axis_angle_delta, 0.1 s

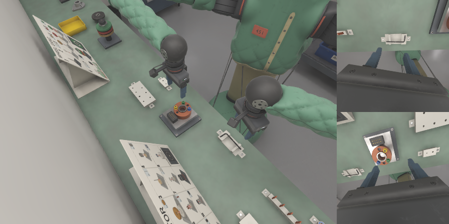R 571 -246 170, 1 0 -100, -40 -92 -1, 80. L 624 54 177, 0 0 -100, -62 -78 0, 60. Base. Camera 1000 23 809, -42 -32 -85, -51 86 -7

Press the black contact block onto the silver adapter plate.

right position: -2.3 -0.5 0.6; rotation: -0.26 0.96 -0.05 0.4
left position: 0.0 0.0 0.0
base: 0.0 0.0 0.0
